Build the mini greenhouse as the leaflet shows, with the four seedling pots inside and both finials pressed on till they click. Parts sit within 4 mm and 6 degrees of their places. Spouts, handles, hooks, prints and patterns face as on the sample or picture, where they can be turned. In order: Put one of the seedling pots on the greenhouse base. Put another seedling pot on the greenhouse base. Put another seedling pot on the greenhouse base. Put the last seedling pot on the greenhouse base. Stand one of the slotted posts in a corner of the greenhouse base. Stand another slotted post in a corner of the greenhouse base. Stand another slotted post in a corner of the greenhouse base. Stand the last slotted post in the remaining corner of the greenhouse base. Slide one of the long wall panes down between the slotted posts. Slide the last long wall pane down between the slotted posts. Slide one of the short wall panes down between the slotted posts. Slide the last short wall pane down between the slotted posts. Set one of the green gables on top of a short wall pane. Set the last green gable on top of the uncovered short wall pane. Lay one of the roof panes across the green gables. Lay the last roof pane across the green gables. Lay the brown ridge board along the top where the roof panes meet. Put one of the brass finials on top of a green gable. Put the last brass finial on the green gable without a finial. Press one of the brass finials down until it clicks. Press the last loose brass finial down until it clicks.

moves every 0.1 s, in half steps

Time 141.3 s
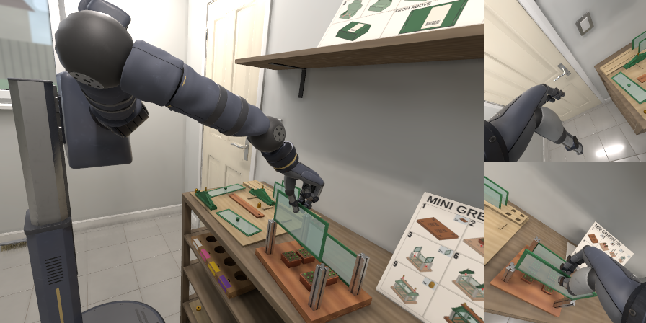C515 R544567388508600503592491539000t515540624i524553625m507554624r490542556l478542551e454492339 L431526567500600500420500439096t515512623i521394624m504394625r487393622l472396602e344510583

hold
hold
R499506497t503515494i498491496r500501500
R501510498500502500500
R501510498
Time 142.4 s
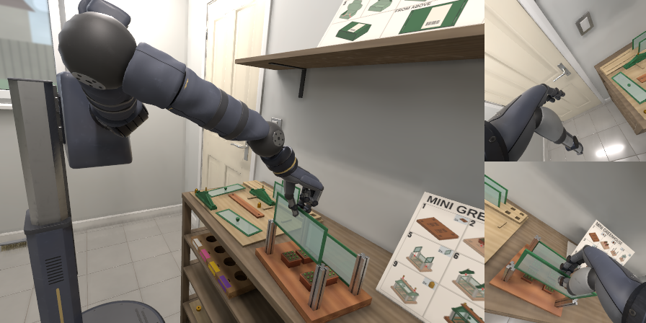C515 R544570388508600503592491538000t516540624i524553625m507554624r490543556l478542551e454493339 L431526567500600500420500439096t515512623i521394624m504394625r487393622l472396602e344510583

hold
R500502500
hold
hold
R499494502
R499488502
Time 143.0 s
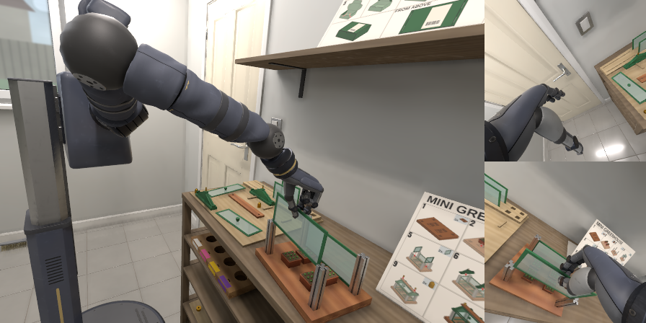C515 R544570388508600504592491538000t516540624i524553625m507554624r490543556l478542551e455493339 L431526567500600500420500439096t515512623i521394624m504394625r487393622l472396602e344510583

R500484500
R499482497
R499482497
R500484500
hold
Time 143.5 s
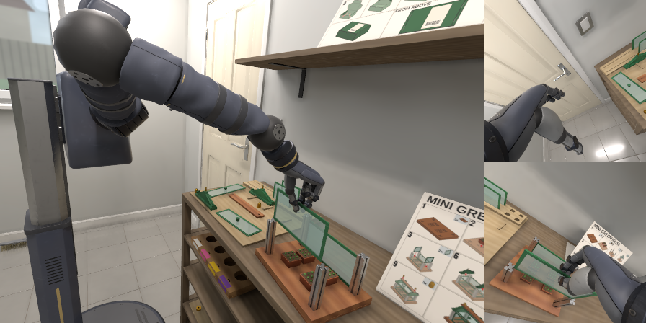C515 R544566388508600503592491538000t516540624i524553625m507554624r490543556l478542551e453492339 L431526567500600500420500439096t515512623i521394624m504394625r487393622l472396602e344510583

hold
hold
R499502502498500499500
R501506503496500500500
R501508503
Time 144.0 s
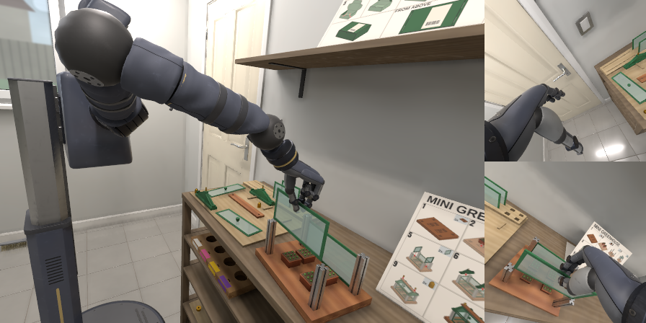C515 R544566388509600502592491538000t516540624i524553625m507554624r490543556l478542551e454492340 L431526567500600500420500439096t515512623i521394624m504394625r487393622l472396602e344510583

R501506503497502501500
R499504502
hold
hold
hold
